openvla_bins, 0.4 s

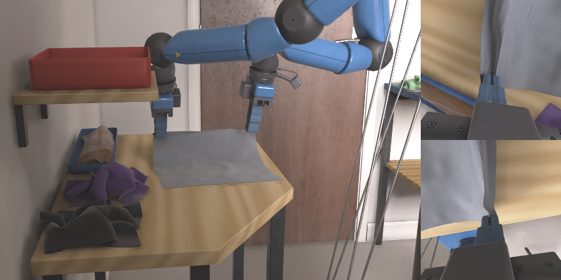R 107 -34 1345, -15 92 37, -18 -39 90, 2. L -123 -21 1302, -6 81 59, 17 59 -79, 2. Base. Camera 402, 0 -96 -27

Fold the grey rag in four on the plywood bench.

131 107 107 138 126 141 0 130 107 109 136 129 130 0 128 128 128
